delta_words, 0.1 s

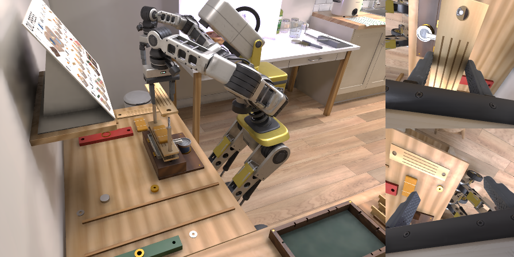R -192 484 1325, 0 100 0, 53 0 85, 110. L -97 455 855, -1 100 0, -93 -1 -37, 55. Base. Camera 1539, 1 56 83, 100 -2 0

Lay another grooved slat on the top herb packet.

R right 0 L down 1 tipaway 0 close 10 B500500500
